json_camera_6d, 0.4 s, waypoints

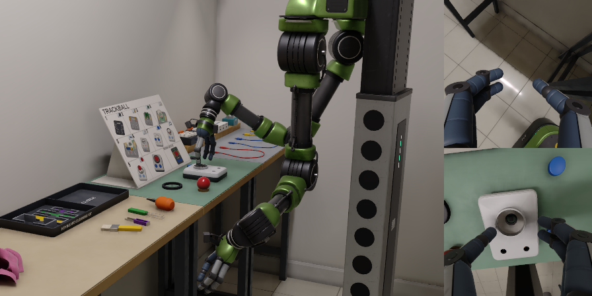R -68 37 2127, -8 96 28, 39 -23 89, 62, tips 0 -41 145, 12 37 147, -12 37 147. L -52 371 1607, -58 81 7, -20 -22 95, 44, tips 0 31 145, 12 -30 147, -12 -30 146. Base. Camera 1379, 2 -97 -22
{"right": {"position": [-0.068, 0.037, 2.127], "rotation": [-0.917, -0.180, 0.356, 0.391, -0.226, 0.892], "gripper": 0.062, "thumb": [0.000, -0.041, 0.145], "index": [0.012, 0.037, 0.147], "middle": [-0.012, 0.037, 0.147]}, "left": {"position": [-0.052, 0.371, 1.607], "rotation": [-0.793, -0.537, -0.289, -0.197, -0.222, 0.955], "gripper": 0.044, "thumb": [0.000, 0.031, 0.145], "index": [0.012, -0.030, 0.147], "middle": [-0.012, -0.030, 0.146]}, "base": [0.000, 0.000, 0.000]}

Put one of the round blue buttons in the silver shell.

{"right": {"position": [-0.106, 0.014, 2.202], "rotation": [-0.786, -0.570, 0.239, 0.489, -0.336, 0.805], "gripper": 0.038, "thumb": [0.000, -0.027, 0.145], "index": [0.012, 0.027, 0.146], "middle": [-0.012, 0.028, 0.146]}, "left": {"position": [-0.051, 0.372, 1.607], "rotation": [-0.792, -0.538, -0.289, -0.197, -0.223, 0.955], "gripper": 0.044, "thumb": [0.000, 0.031, 0.145], "index": [0.012, -0.030, 0.147], "middle": [-0.012, -0.030, 0.146]}, "base": [0.000, 0.000, 0.001]}
